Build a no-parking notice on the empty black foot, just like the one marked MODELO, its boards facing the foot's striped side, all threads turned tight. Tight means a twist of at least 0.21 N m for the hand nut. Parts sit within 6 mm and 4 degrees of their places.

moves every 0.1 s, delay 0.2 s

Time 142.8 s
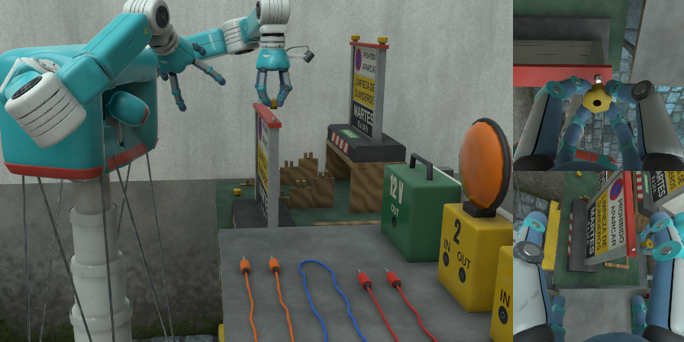C515 R468528563530562572592502460126t500427623i572500623m500572623r428500623e421531470 L514543590501600500579499439025t500519624i520500623m500481623r484500623e492506658

L499509500t501491496m503513494
L499509499m503513494r507500497
L499508499500500499500i484500493m503513494
L498506500t501491496m503513494
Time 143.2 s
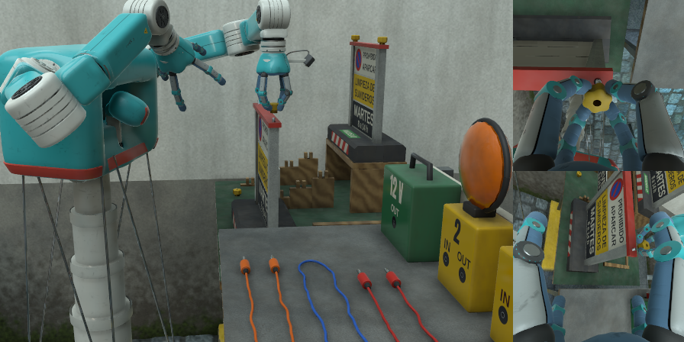C515 R468528563530562572592502460126t500427623i572500623m500572623r428500623e421531470 L514547590501600501579500439025t500519624i520500623m500481623r484500623e492508657

L499503501t501491496m503513494
L499501501t501491496m503513494
L499501500t501491496m504513494
Lt501491496m504513494
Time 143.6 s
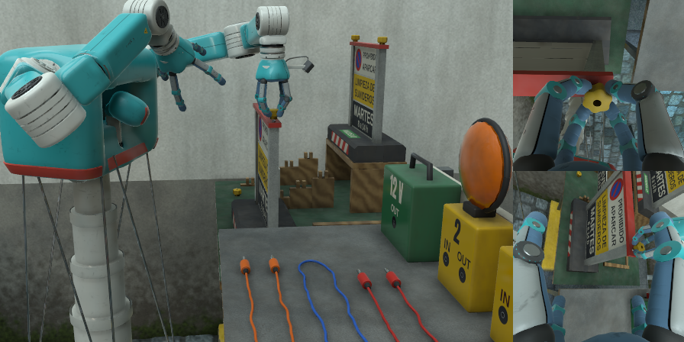C515 R468528563530562572592502460126t500427623i572500623m500572623r428500623e421531470 L514549590501600501579499439025t500519624i519500623m500481623r484500623e492509658

Li483500492m504514494
Lm504514494
Lm504514494
Lt501493496i487500494m503510495r506500497
